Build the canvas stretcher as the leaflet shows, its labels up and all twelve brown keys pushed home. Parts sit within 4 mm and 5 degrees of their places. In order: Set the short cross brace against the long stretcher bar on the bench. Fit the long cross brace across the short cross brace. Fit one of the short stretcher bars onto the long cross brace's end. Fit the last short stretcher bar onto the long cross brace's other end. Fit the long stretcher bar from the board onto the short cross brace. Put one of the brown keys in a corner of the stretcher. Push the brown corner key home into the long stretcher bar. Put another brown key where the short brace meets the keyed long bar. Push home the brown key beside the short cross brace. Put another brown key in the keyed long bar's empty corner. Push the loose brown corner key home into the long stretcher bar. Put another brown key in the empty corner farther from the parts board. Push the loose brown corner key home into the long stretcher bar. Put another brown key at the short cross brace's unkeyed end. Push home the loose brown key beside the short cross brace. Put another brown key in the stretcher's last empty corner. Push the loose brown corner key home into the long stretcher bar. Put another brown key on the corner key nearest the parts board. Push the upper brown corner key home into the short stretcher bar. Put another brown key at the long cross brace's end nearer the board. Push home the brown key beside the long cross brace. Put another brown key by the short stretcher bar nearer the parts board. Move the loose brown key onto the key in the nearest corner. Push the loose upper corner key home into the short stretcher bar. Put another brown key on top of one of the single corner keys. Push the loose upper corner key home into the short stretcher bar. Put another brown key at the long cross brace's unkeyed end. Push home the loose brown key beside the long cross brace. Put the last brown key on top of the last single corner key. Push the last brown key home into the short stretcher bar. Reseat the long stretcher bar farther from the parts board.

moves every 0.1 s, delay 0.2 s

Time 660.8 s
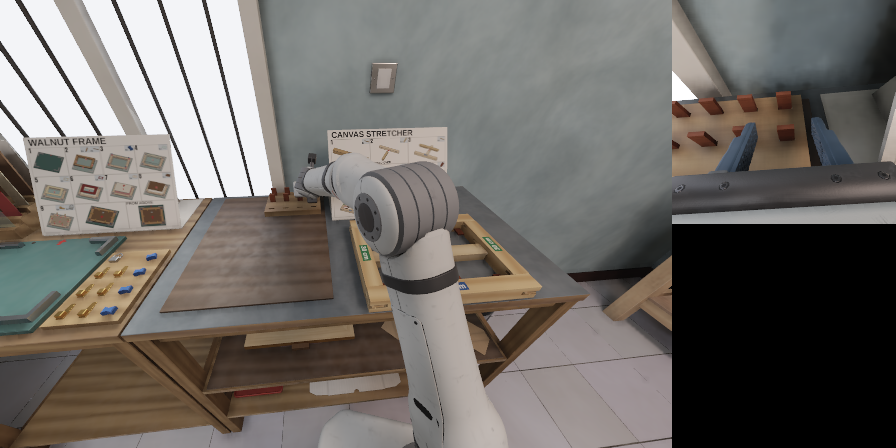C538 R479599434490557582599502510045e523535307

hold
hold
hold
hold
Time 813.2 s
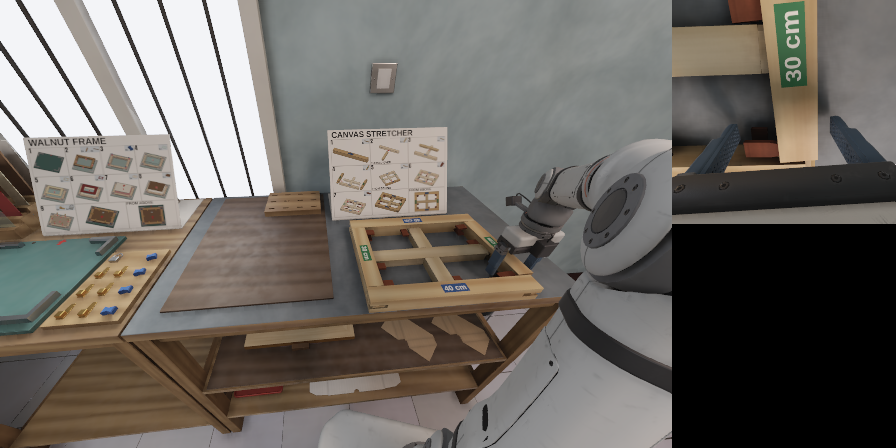C538 R613608349501600501599499515098e562521276

R503499491
R502499494
hold
hold
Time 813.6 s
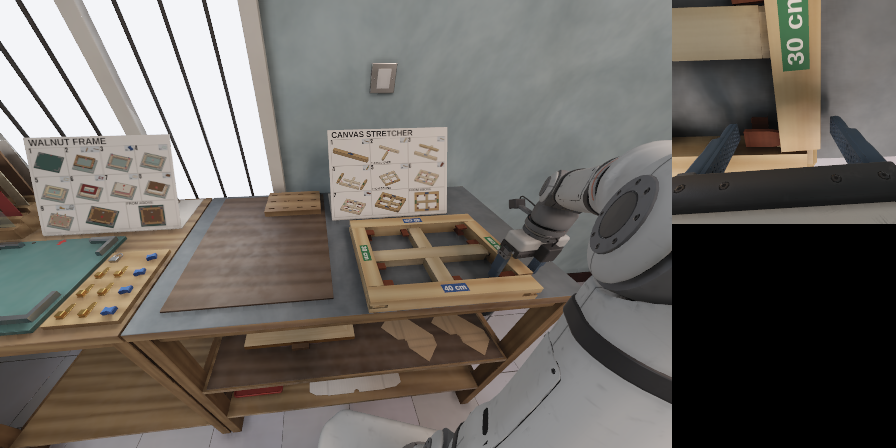C538 R613608346501600501599499515098e561520274

hold
R500500500500500500466
hold
hold
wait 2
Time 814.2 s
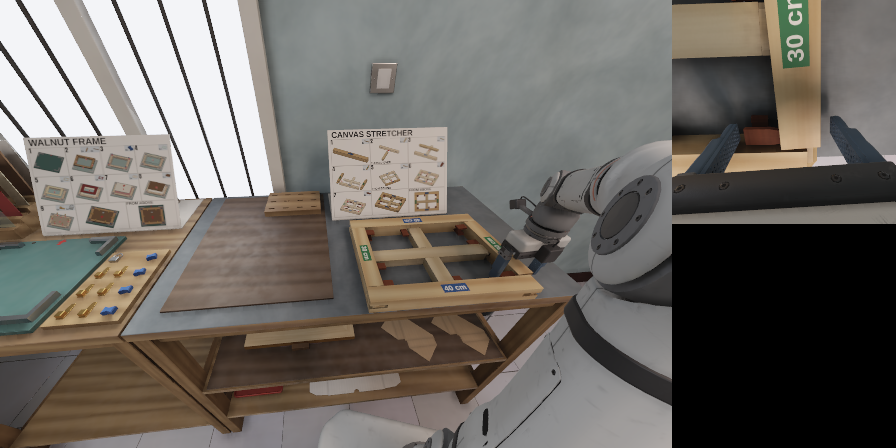C538 R613608346501600501599499515086e561520274

hold
hold
hold
hold
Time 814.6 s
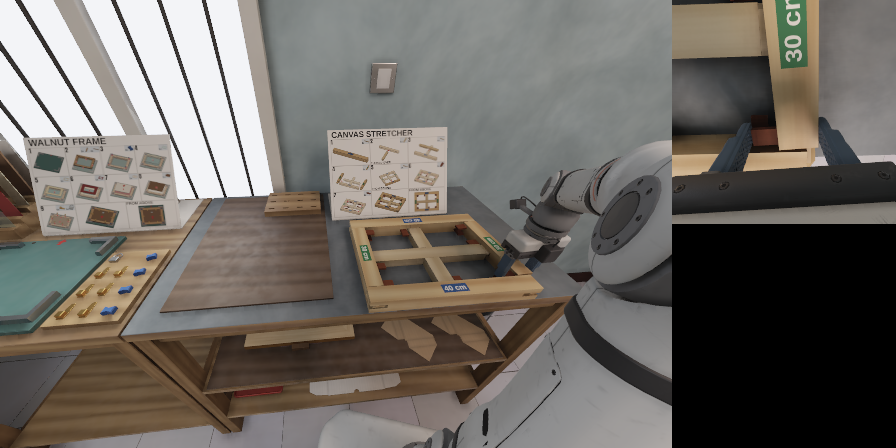C538 R613608346501600501599499515067e561520274

hold
R498500500500501500507
R497500500500502500500
R496500500500502500500
R496500500500502500500
R495500499500502500500
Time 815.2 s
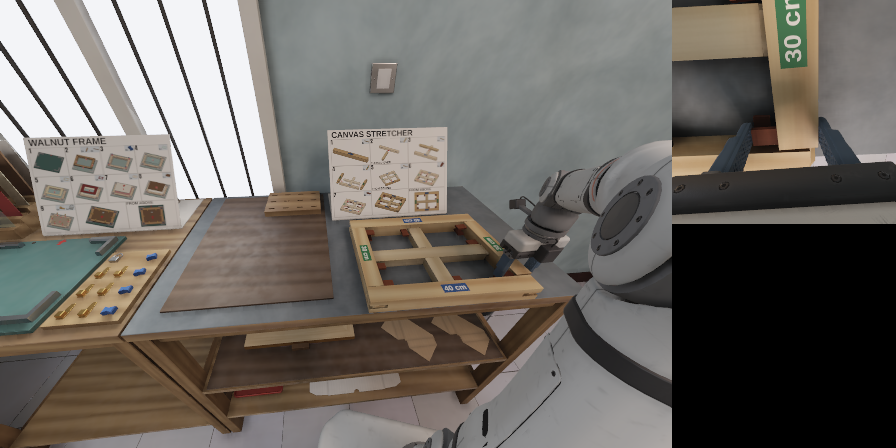C538 R612608346501600501599499513067e560520274

R496500499499502500500
R497500500
R499500500500500500500
hold
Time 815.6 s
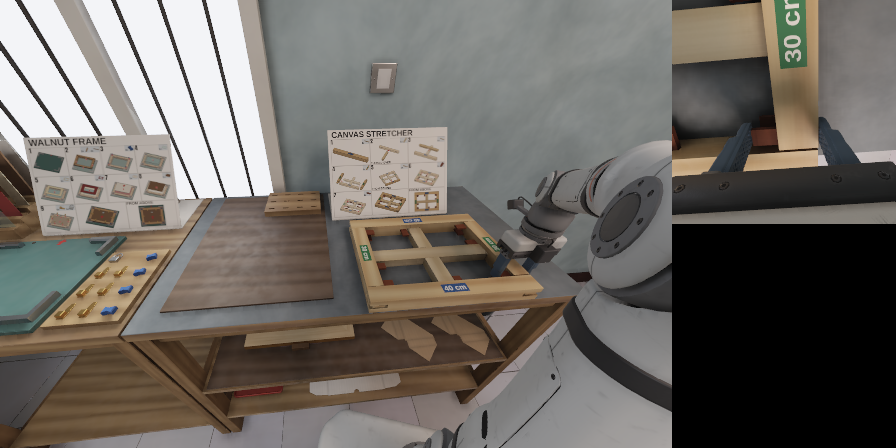C538 R611608346501600500599499510067e560520273

R500500500
R500500500500500500510
R500500500500500500509
hold
hold
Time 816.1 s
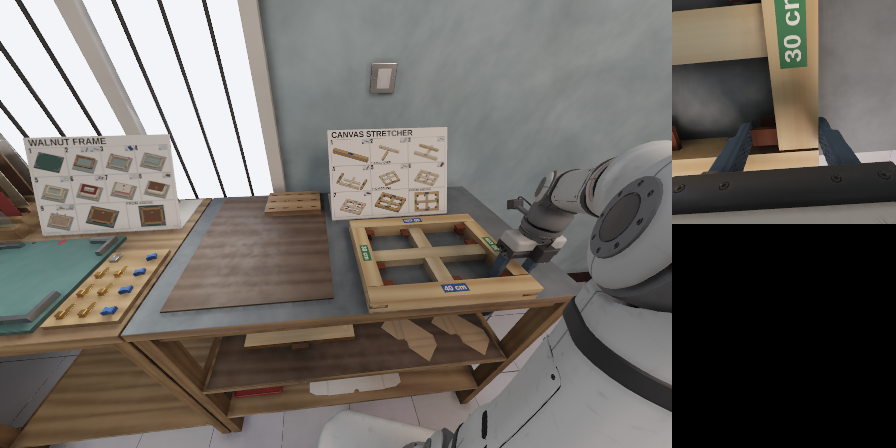C538 R611608346501600501599499510075e560520273

R500497500
R500486500
R499474500500501500500
R494473498500506500500
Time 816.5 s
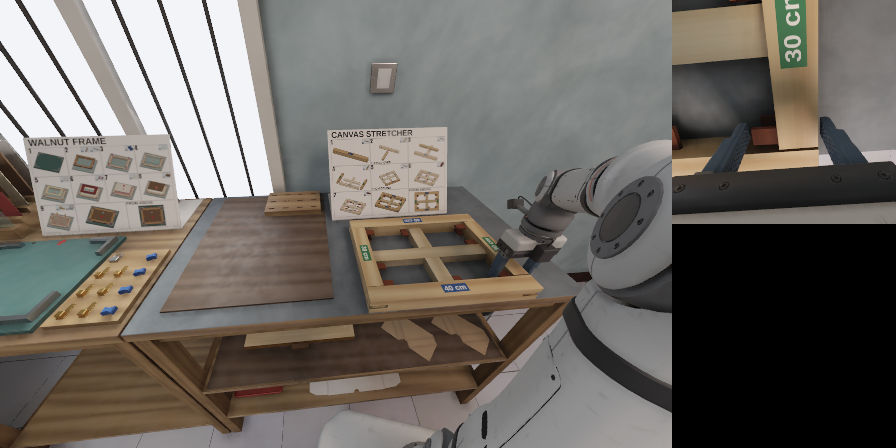C538 R611606346501600501599499510076e559520273

R488480496500513500500
R482488494500520500500
R477495493500526500500
R472498491499531500500
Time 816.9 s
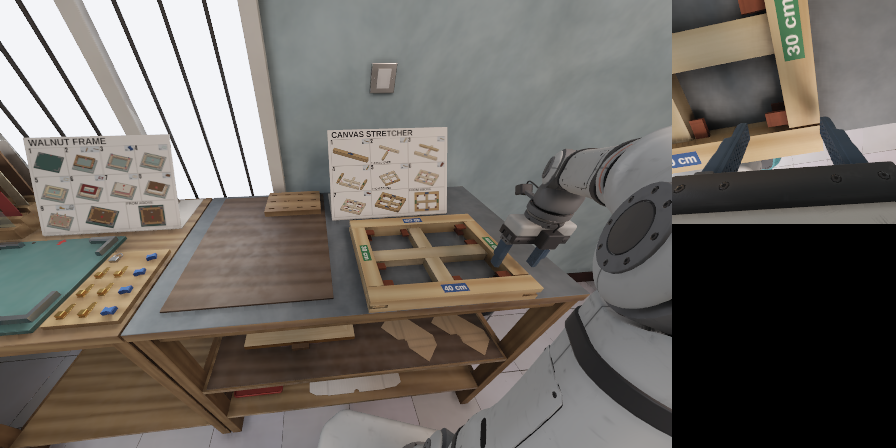C538 R606597344501600501600499492076e555519268

R469498490499534501500
R468498489500536501500
R468498489500537500500
R468497489500537500500
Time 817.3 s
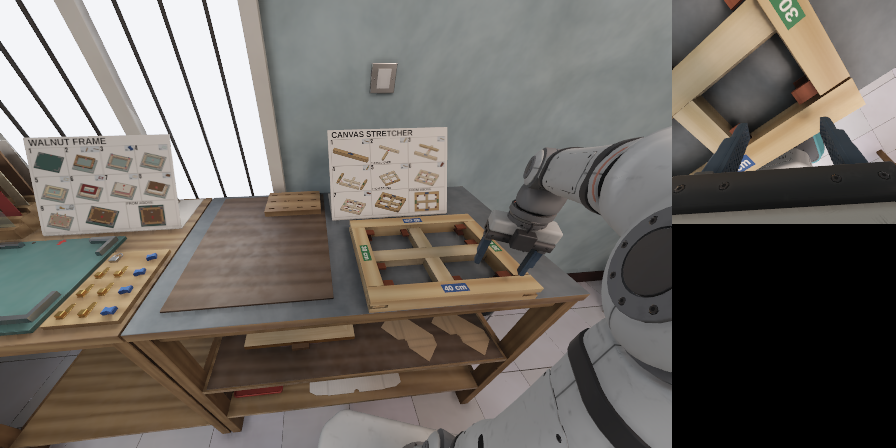C538 R593596340501600500583499445076e549518260

R469498490500536501500
R471498490500533501500
R474498492500529501500
R478498493500525500500
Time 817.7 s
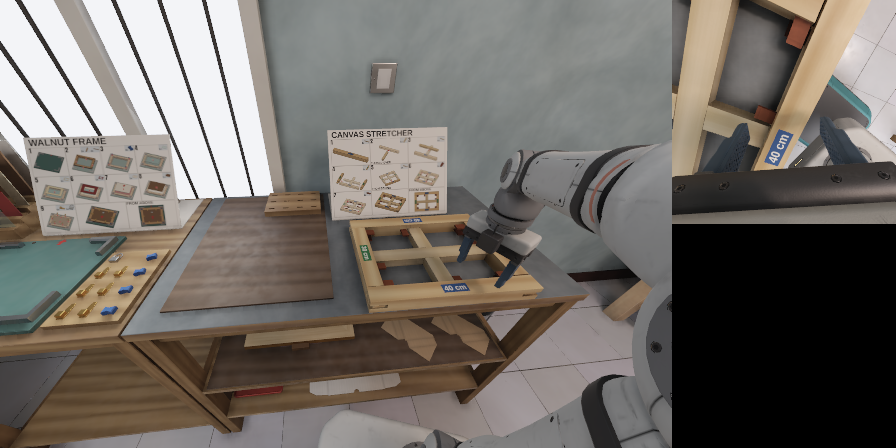C538 R578595334501600500539500408076e545518251

R482499494500520500500
R487499496500515501500
R492499497500510501500
R496500499500505500500
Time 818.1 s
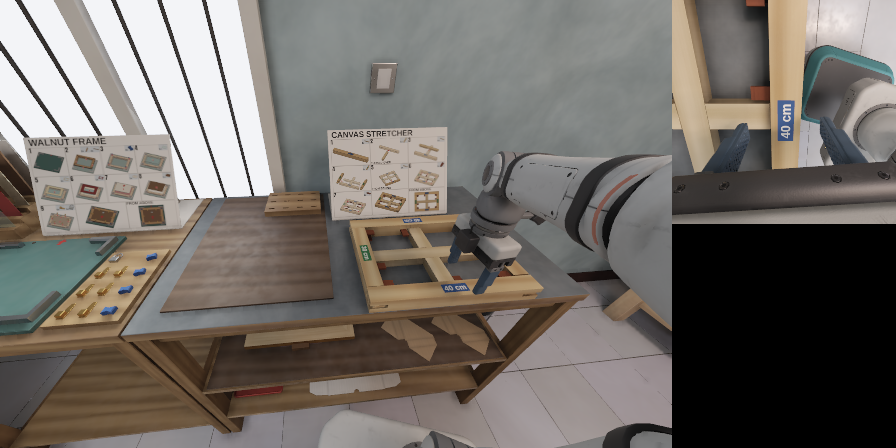C538 R572594332500600500514500401076e543518246

hold
R500500500
hold
R500501500500500500479
R500509500
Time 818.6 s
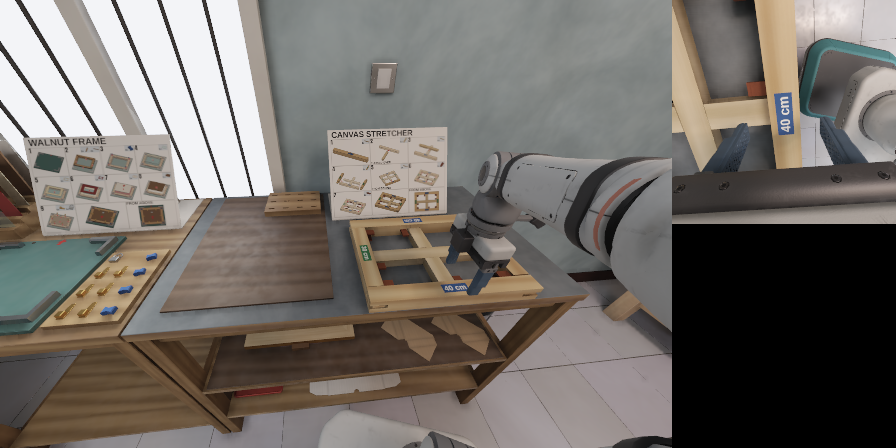C538 R571594332500600500510500400076e543518245

R500517500501500500500
R500520500
R500518500
R501516500
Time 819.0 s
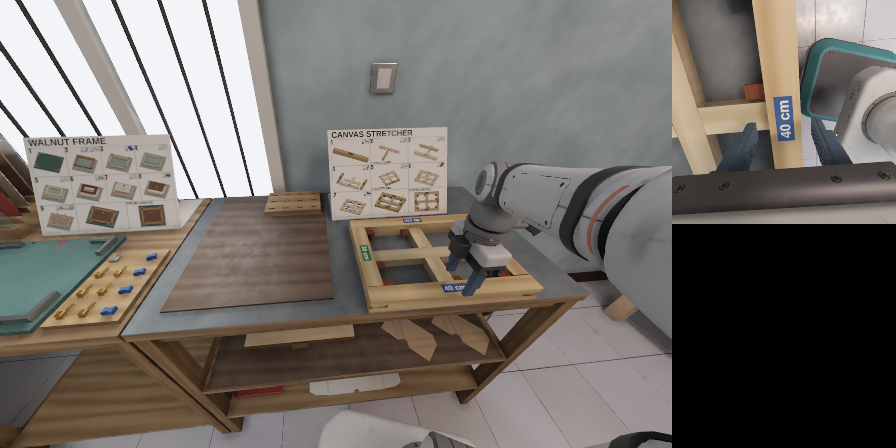C538 R571602332500600501509501400055e544518246

R500514499
R500509500
hold
hold
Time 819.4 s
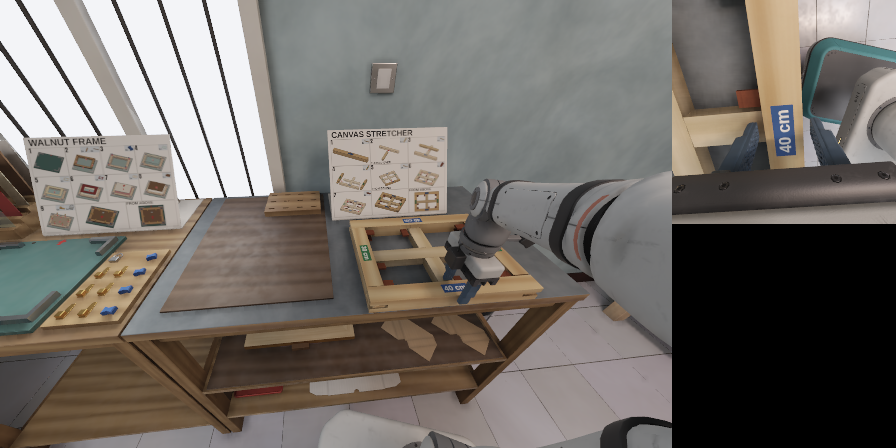C538 R571607332500600501509501400055e544518248

hold
R500499500500500500460
R500500500500500500460
R500500500500500500460
R500500500500500500460
R500500500500500500460
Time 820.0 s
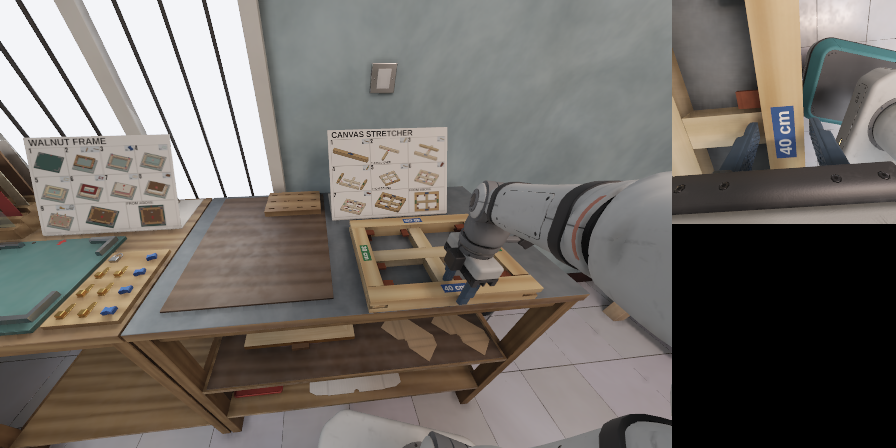C538 R571607332500600501509501400044e544518248

R500500500500500500490
R500500500500500500490
R500500501500500500490
R500500502
R500500502
R500500502
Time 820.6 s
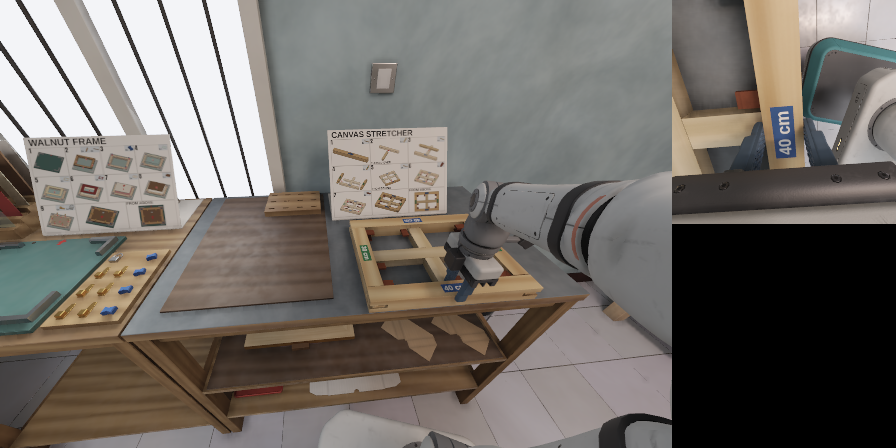C538 R571607332500600501510501400039e544518248

R500500502500500501500
R500500502
hold
hold
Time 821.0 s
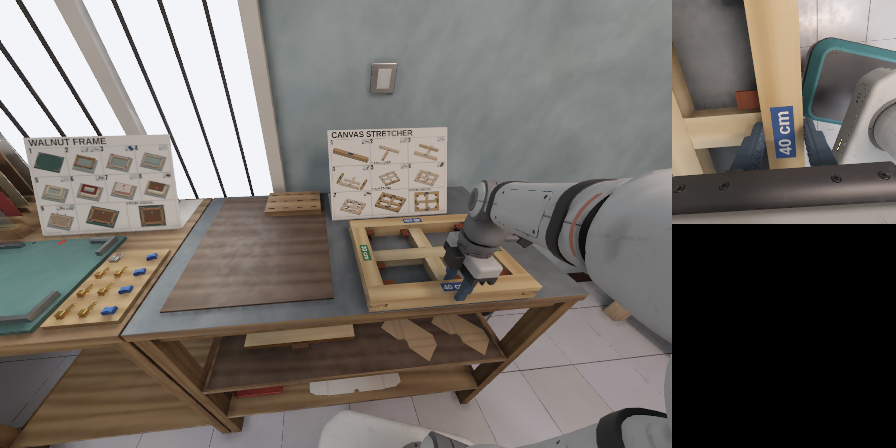C538 R571607333500600501510501400039e545518249

R500500501500500500512
hold
hold
hold
R500493500
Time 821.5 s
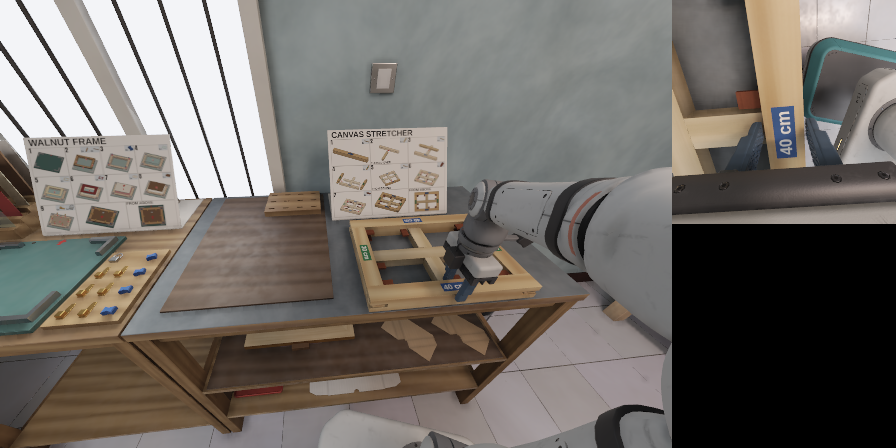C538 R571607333500600500510500400051e545518249

R500479501
R500471502500496500500
R499472505500488500500
R499475510500481500500
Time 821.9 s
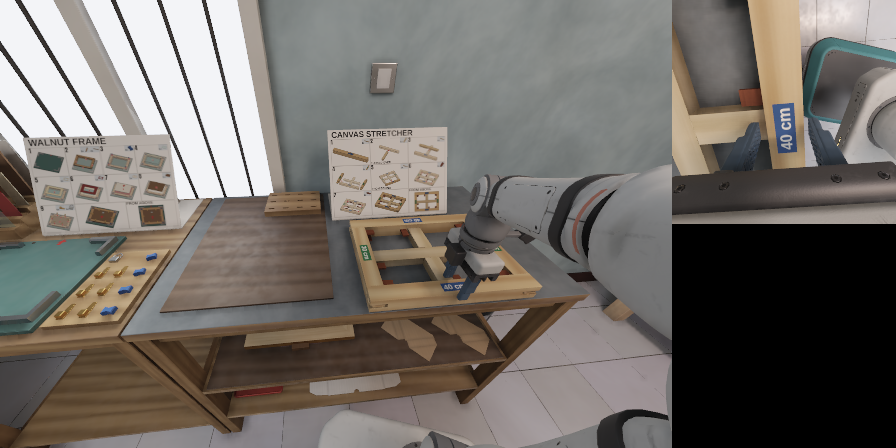C538 R571601333500600501511501401051e544518247

R498477513500475500500
R498477514500470501500
R498475516500467501500
R499473517500465500500
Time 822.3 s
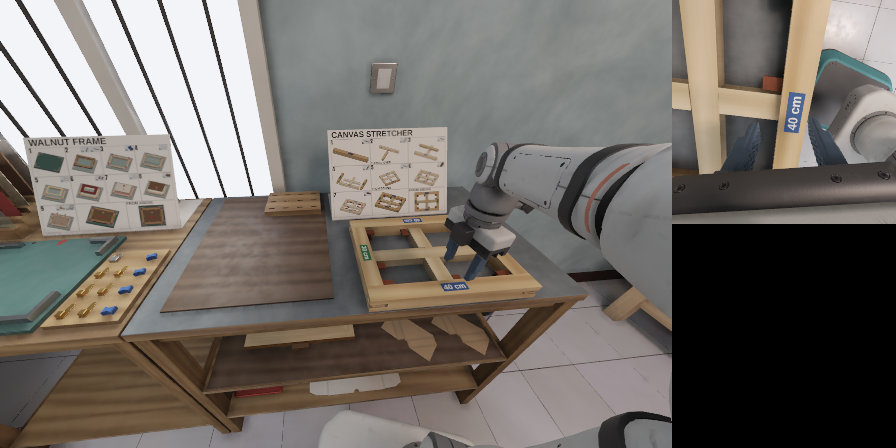C538 R570590338500600501541501409051e545518250

R498473517500464500500
R498473517500465500500
R498474517500465500500
R498475517500467500500
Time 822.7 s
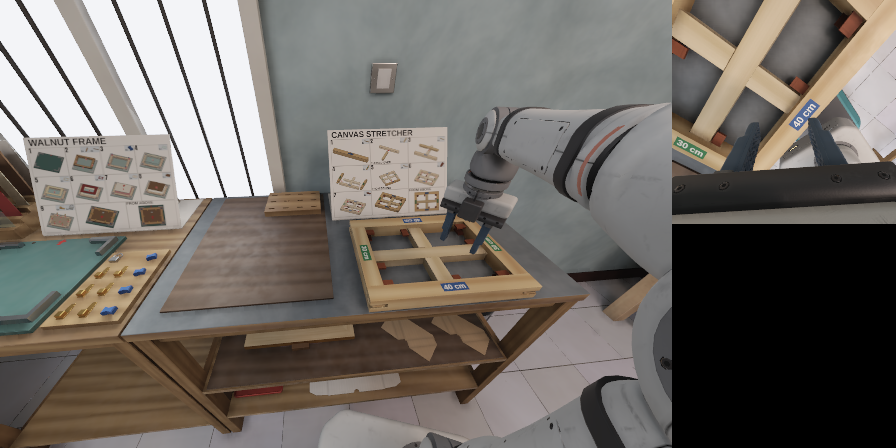C538 R569576346499600500585500448051e547518256

R498477515500470500500
R499480512500474500500
R499484510500478500500
R499488508500484500500
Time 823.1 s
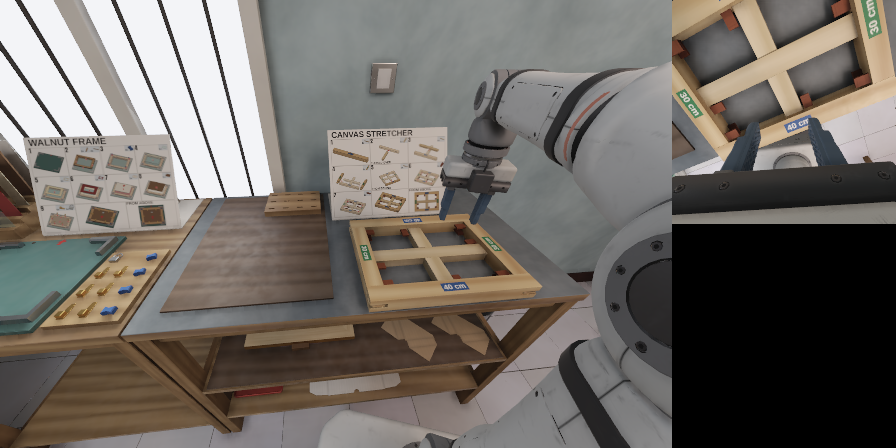C538 R568567351500600500599500486051e548518262

R499492506500489500500
R500495503500493500500
R500497501
hold
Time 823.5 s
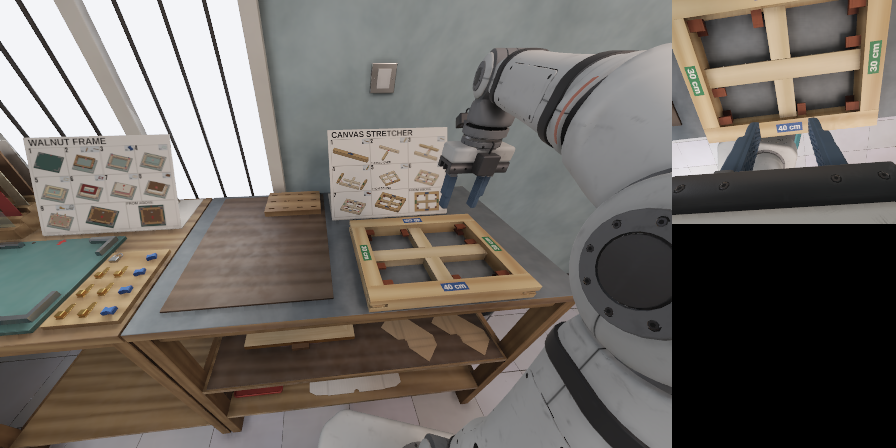C538 R568562355500600499600500509051e549518265

hold
hold
hold
hold
